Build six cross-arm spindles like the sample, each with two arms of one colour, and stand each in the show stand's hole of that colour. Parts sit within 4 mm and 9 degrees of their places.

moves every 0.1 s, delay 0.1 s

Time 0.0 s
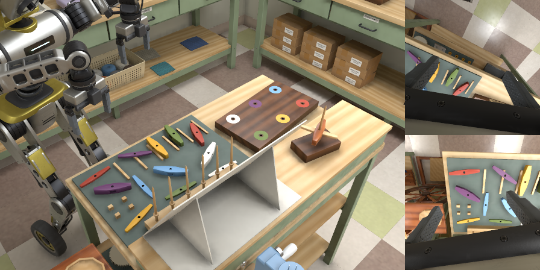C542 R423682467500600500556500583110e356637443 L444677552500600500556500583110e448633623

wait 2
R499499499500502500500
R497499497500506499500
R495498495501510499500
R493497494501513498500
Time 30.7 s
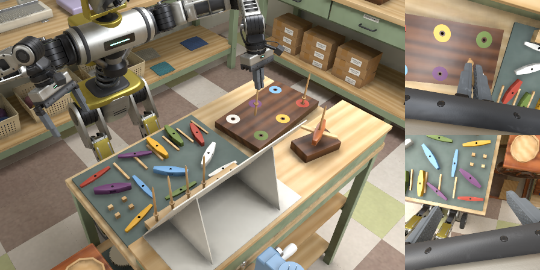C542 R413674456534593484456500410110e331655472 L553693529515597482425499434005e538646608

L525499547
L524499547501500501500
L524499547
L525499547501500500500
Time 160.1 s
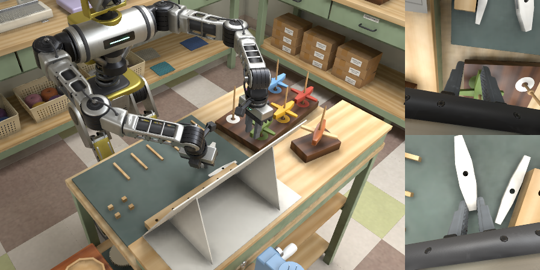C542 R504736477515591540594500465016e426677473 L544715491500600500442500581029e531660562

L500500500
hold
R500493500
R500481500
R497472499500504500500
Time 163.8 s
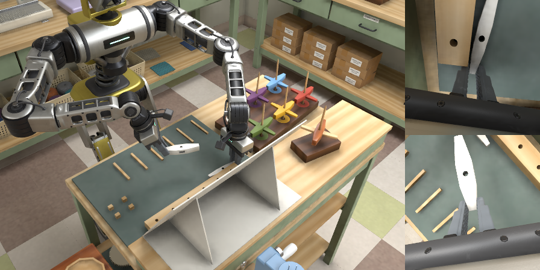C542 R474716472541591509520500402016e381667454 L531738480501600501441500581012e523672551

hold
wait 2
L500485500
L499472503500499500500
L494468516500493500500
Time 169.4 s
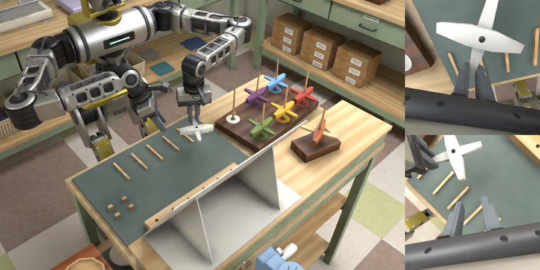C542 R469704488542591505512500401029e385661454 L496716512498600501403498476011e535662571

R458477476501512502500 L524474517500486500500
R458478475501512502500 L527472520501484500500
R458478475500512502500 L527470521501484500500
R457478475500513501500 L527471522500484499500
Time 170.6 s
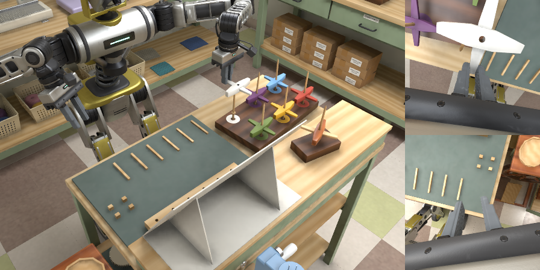C542 R417676458535592485459500409029e333655469 L523691533499600501432500427011e539652601

R492496495500503501500
hold
L500500499
hold
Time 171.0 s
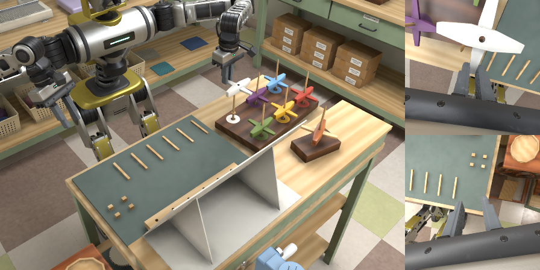C542 R413674456534593483456500410029e331656471 L524691533499600501432499427011e539652602

L499500504
L498500512
L497500518
L497500520
L497502518
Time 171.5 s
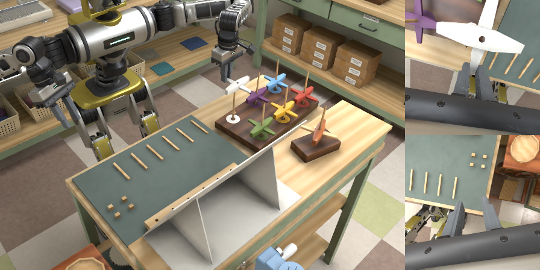C542 R413674456534593483456500410029e331656471 L523691537499600500432499427011e539653606

L497504513
L498507508
L500509503
L500511500
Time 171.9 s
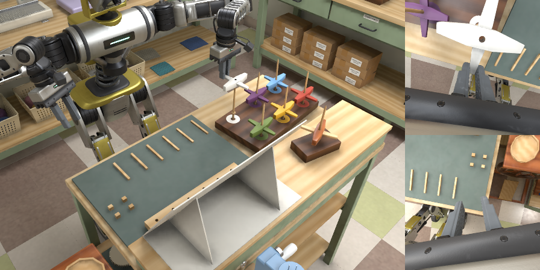C542 R413674456534593483456500410029e331656471 L522693543499600500432499427011e538654611

L500512500
L500513500
L500514501
L501519498
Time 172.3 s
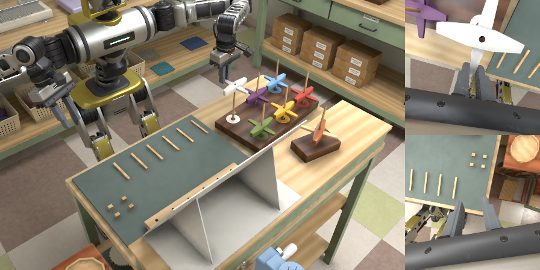C542 R413674456534593483456500410029e331656471 L522698544499600501432500427011e539656612

L501527492
L500531490
R500500500 L500532494
L500530499
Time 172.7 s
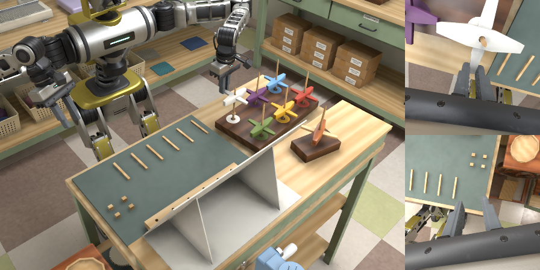C542 R413674456534593483456500410029e331656471 L522709541498600501432500427011e539659611

L500527501
L500522501
L500515500e500501499
L500508500
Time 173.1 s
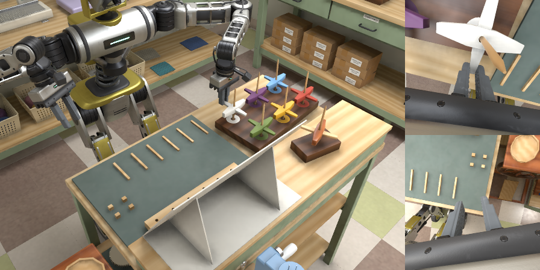C542 R413674456534593483456500410029e331656471 L522721541499600501432500427011e539663611

hold
hold
L500500500
hold
L500500500500500500513
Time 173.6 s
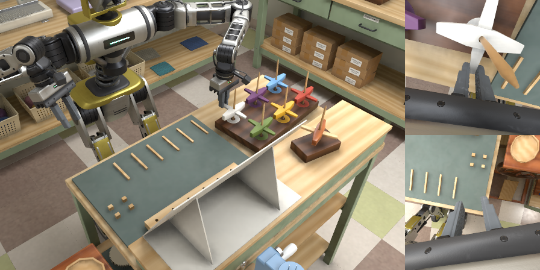C542 R413674456534593483456500410029e331655471 L522723541499600501432499427011e539663611

hold
hold
hold
L500494500
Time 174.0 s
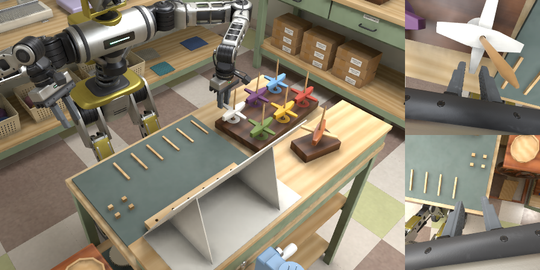C542 R413674456534593483456500410029e331655471 L522723541499600501432499427024e539663611

L500483500
L498471502
L495462506
L492458510
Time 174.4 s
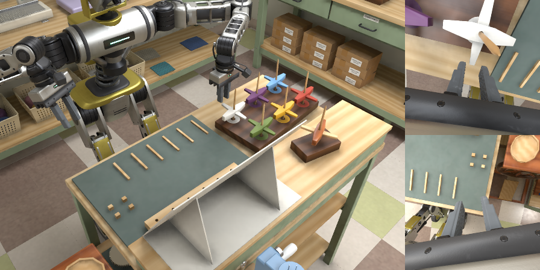C542 R413674456534593483456500410029e331655471 L521714542499600500432499427024e539661611

L490457513
L489458514
L489460514
L490466513
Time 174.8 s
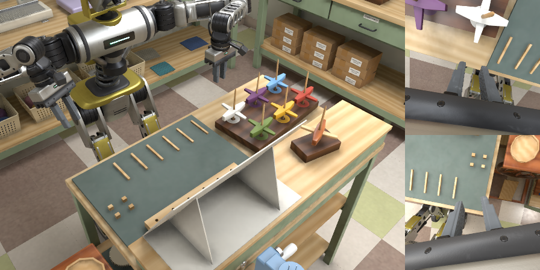C542 R413674456534593483456500410029e331655471 L517696547499600500432499427024e538656614

L492474510
L495483506
hold
hold
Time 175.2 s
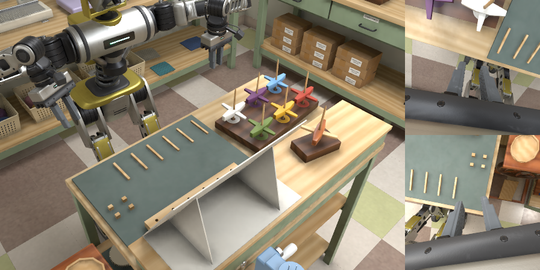C542 R413674456534593483456500410029e331655471 L514686551499600500432499427024e538653615

hold
L500500500
L500500499500501500476
L500503491500504500500e501496493
L501506482500509500500
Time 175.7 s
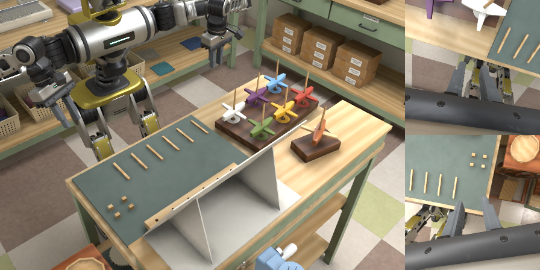C542 R413674456534593483456500410029e331655471 L514686551499600501431499427020e538652615

L502507474500514500500
L504509470500517500500
L506510469500518500500
L508510470499518499500
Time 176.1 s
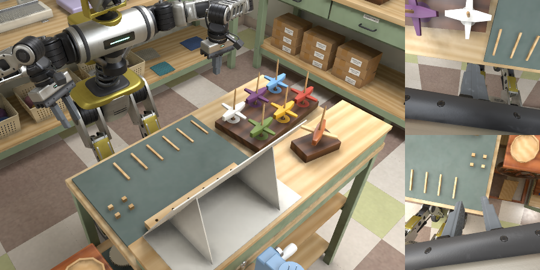C542 R413674456534593483456500410029e331656471 L515689541499600501419500441000e539652606

L512510471499518499500
L516510474499518500500
L522510477499517500500
L526511481499517499500
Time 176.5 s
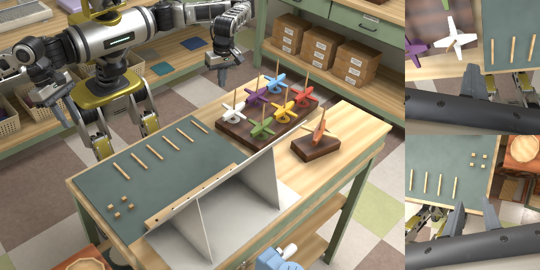C542 R413674456534593483456500410029e331656471 L520693528499600501406499465000e540653595

L526515487499517499500
L523518495500515500500
L514518504500509500500
L505515510
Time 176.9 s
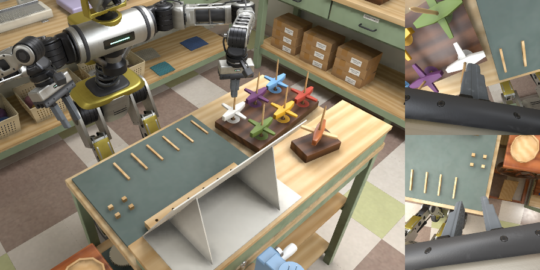C542 R413674456534593483456500410029e331656471 L531699523499600501401499489000e540656593

L501509511499501499500
L500503507
L499500505500500500500
L499499505
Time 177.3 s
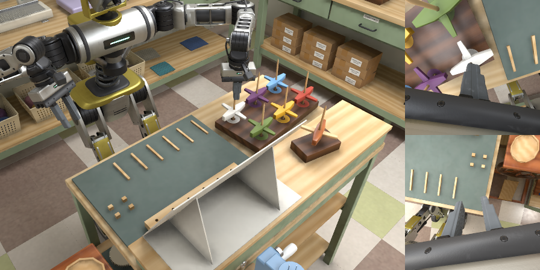C542 R413674456534593483456500410029e331656471 L532704526500600500400500492000e540658597

L500499505
L500500505
L499500505
L499500505
